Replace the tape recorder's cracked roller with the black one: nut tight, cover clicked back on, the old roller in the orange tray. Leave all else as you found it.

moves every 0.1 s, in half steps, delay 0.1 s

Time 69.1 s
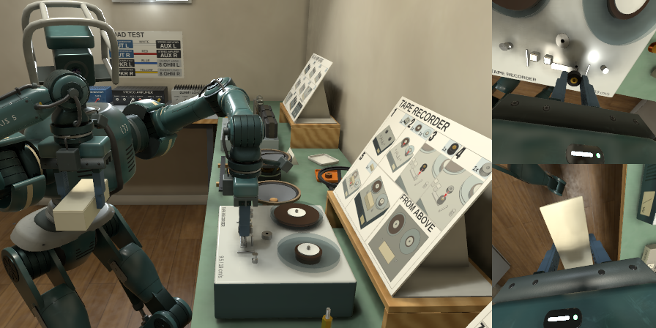C521 R427590418500600500600500504051e369562377 L502612434500600500505500400025e488555508

L500506500503500499500
L501504498509500499500
L501504498513500501500
L501506498513500501500
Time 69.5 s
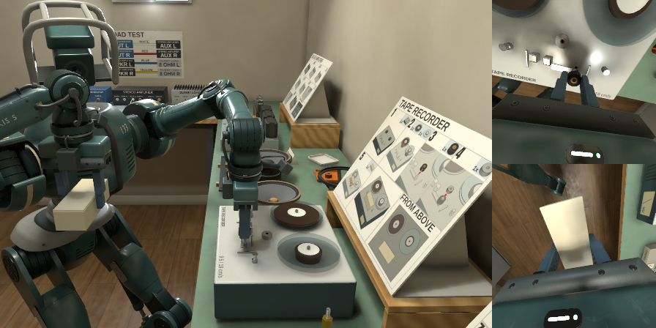C521 R427590418500600500600500504051e369562377 L502613434500600506505506400025e486556504

L501506498
L501508498503500499500
L501512498496500500500
L500512500489500500500
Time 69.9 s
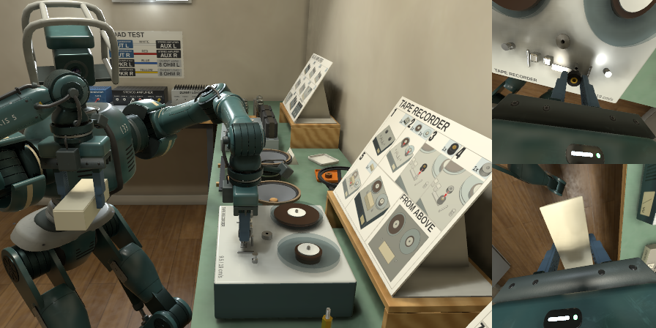C521 R427590418500600500600500504051e369562377 L502614434500600508504508400025e485558503

L500512500486500498500
L500510500487500499500
L500508500493500501500
L500508500
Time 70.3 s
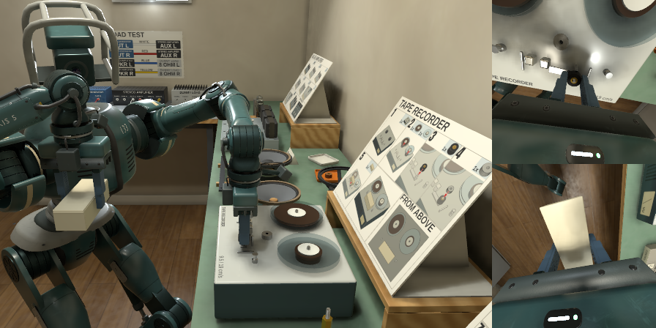C521 R427590418500600500600500504051e369562377 L502617434500600500504500400025e489557508

hold
L500502500
hold
hold
L500500500500500500517
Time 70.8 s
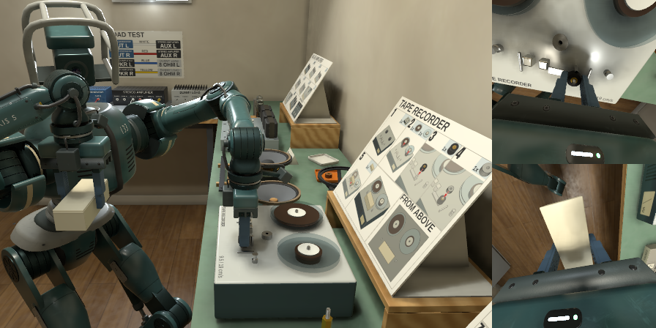C521 R427590418500600500600500504051e369562377 L502618434500600500504500400025e489557508

hold
hold
hold
L500490500
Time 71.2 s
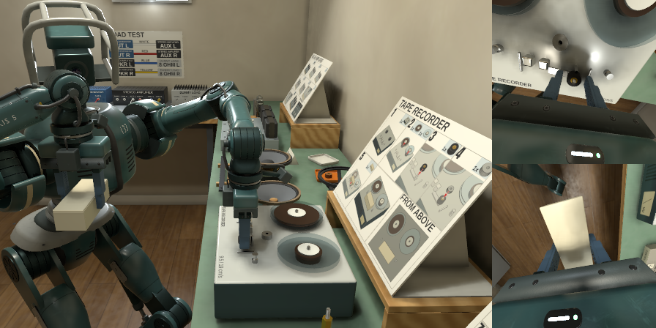C521 R427590418500600500600500504051e369562377 L502618434500600500504500400042e489557508

L500470500
L503462503
L509466508
L523480517
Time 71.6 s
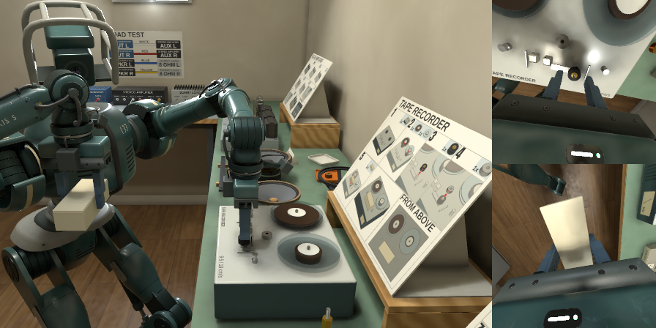C521 R427590418500600500600500504051e369562377 L503611435500600500504500400042e488555509

L538492527
L547504533
L545508532
L534512523e507500518
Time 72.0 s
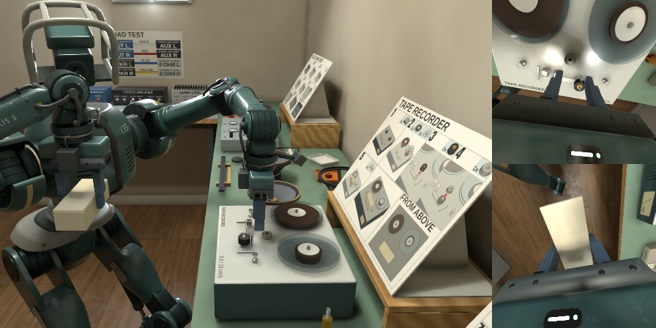C521 R427590418500600500600500504051e369562377 L512610441500600500504500400042e491555514

L519516512
L507514505
L503512503
L502508501
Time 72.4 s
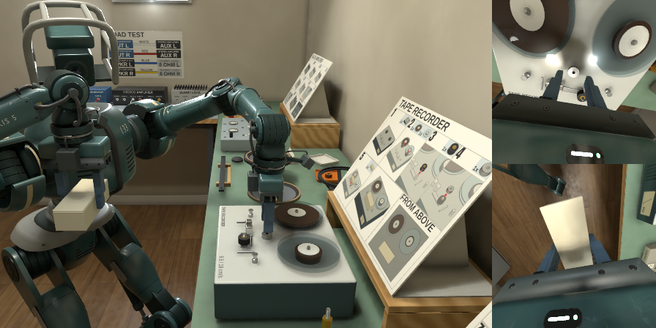C521 R427590418500600500600500504051e369562377 L515613443500600500504500400042e492556515

hold
hold
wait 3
L500512500500500500494
L499524502
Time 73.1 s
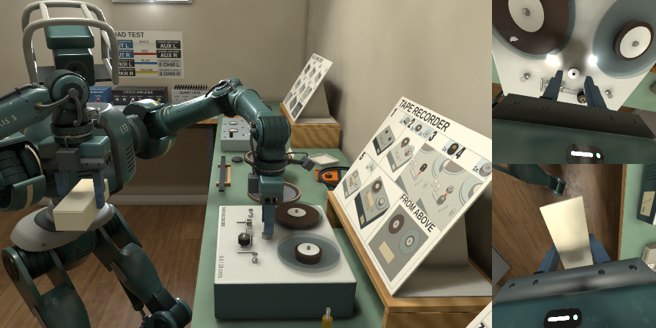C521 R427590418500600500600500504051e369562377 L515614443500600500504500400042e492556515

L499526502
L500520500
L500512500
hold
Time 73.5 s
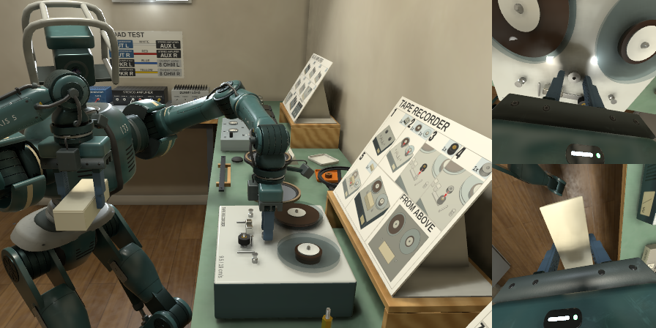C521 R427590418500600500600500504051e369562377 L514619443500600500504500400036e493558515

hold
L500500500500500500464
hold
hold
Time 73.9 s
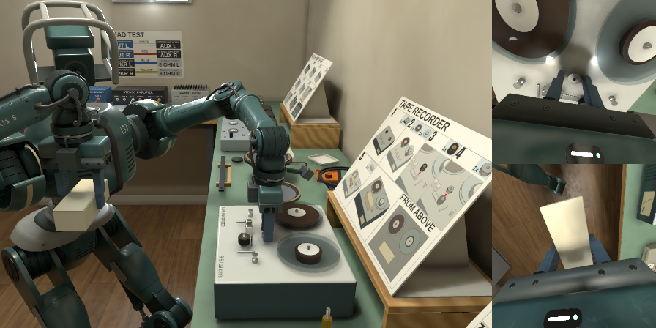C521 R427590418500600500600500504051e369562377 L515619443500600500504500400029e493558515

hold
hold
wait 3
L498478499
L498458499
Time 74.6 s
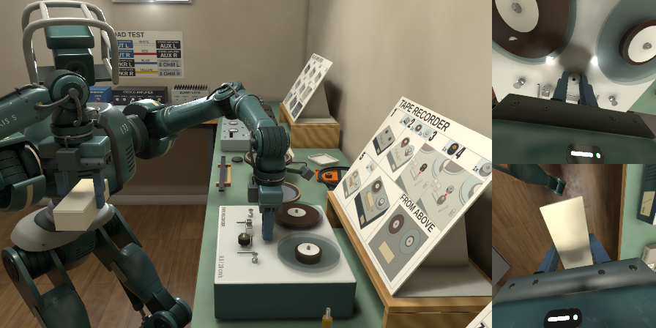C521 R427590418500600500600500504051e369562377 L515619443500600500504500400021e493557515

L495452496
L491460492
L478476484
L465488474
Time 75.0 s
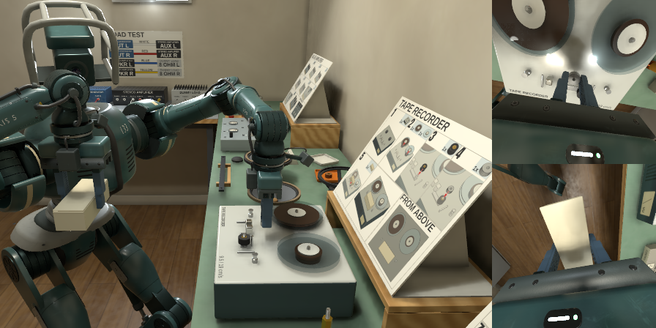C521 R427590418500600500600500504051e369562377 L513610441500600500504500400021e491554513

L460496472
L462500473
L470502478
L480500485498500499500
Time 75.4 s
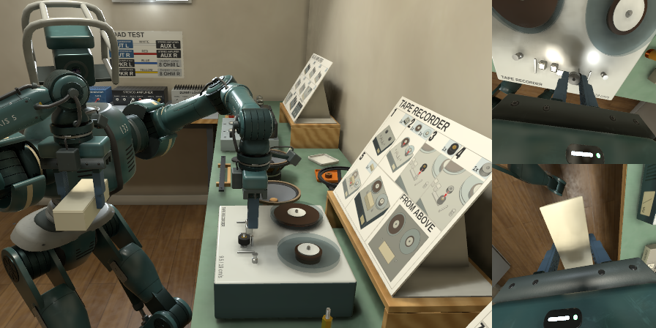C521 R427590418500600500600500504051e369562377 L504609436500600500504500400021e488554509

L489500491
L493500495
L497504497
L498506499
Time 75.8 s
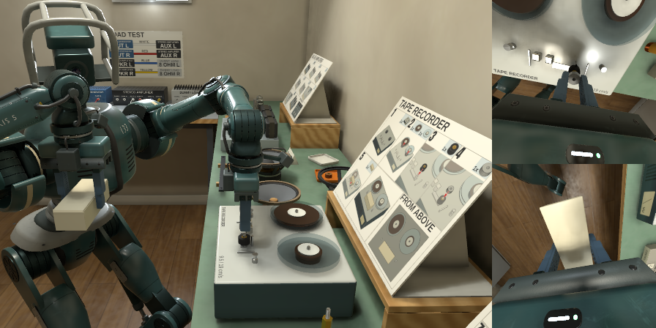C521 R427590418500600500600500504051e369562377 L502609434500600499504499400021e487554508

L500508500
L500508500
L500510500
L500512500
